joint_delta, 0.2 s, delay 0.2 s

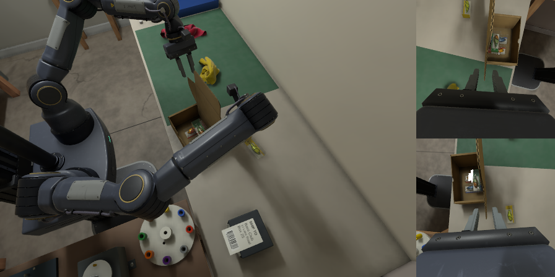R joints 17 65 67 37 128 -100 -82, 634 -172 235, -8 42 -91, 98 18 0, 30. L joints 23 47 53 71 146 -73 -55, 581 128 235, 7 -41 -91, -99 -17 0, 30. Torso joints 515. Base. Camera 470 -489 820, 12 46 -88, 94 -34 -4

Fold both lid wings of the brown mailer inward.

R528522498577494562530500 L491535483526475554517500 B500500500
